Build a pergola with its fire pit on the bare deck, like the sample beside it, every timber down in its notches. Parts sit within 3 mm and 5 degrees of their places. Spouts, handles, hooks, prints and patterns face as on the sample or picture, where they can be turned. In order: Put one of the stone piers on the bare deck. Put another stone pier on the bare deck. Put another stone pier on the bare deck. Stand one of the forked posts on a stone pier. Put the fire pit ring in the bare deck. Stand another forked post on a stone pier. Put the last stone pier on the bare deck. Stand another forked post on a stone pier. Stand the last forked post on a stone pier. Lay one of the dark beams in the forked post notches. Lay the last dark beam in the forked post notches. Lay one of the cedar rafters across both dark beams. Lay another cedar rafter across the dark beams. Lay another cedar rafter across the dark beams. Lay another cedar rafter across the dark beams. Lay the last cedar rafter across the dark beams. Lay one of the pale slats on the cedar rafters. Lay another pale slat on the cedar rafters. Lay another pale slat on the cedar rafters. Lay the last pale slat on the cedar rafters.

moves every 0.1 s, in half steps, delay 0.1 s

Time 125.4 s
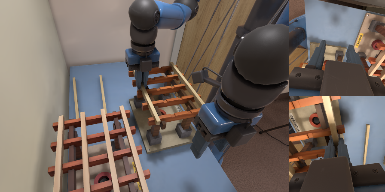C542 R501590363503600501405503470010e540543430 L538581299500600500405500470050e593543353

hold
R500500500
hold
hold
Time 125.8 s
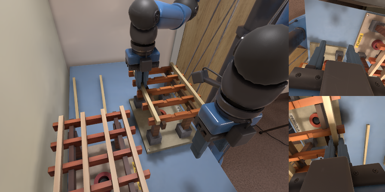C542 R501590363503600501405503470010e540543430 L538581299500600500405500470050e593543353

hold
R500500500500500500513
hold
hold
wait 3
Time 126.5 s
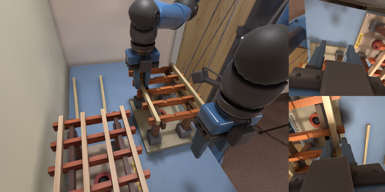C542 R501590363503600501405503470023e540543430 L538581299500600500405500470050e593543353

R500490500
R497468501
R484454508499500502500
R455452525499498504500
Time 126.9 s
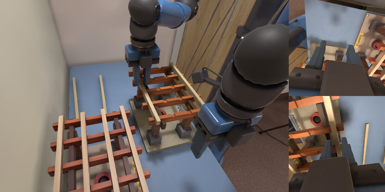C542 R500586363503600501405503470023e540543430 L538581299500600500405500470050e593543353

R428464540498498506500
R413484551498500506500
R407500555500500506500
R403508554499498508500
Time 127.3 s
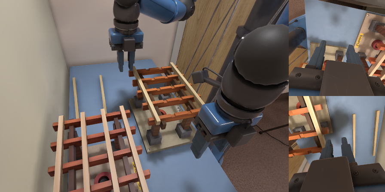C542 R487580371500600499405499469023e537543430 L538581299500600500405500470050e593543353

R404516550498498510500
R404522550497498512500
R405530548497498514500
R408540545497498514500
